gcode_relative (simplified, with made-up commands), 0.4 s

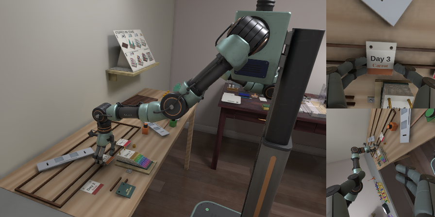R 330 -75 251, 35 79 -50, -30 -41 -86, 67, tips 0 -43 142, 12 41 143, -12 41 143. L 562 363 14, 0 0 -100, 13 -99 0, 56, tips 0 37 134, 12 -36 137, -12 -36 137. Base. Camera -8 975 615, 40 -83 -39, -89 -45 5

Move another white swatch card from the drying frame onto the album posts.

T1 G91 G1 X0.5 Y0.0 Z-0.1 A0.0 B0.0 C0.0 S66.9
T2 G91 G1 X0.1 Y0.1 Z-0.9 A0.0 B0.1 C-0.1 S46.3
T2 M100 (thumb) 0.0 -5.6 -5.0
T2 M100 (index) 0.0 4.3 -5.4
T2 M100 (middle) 0.0 4.8 -5.5
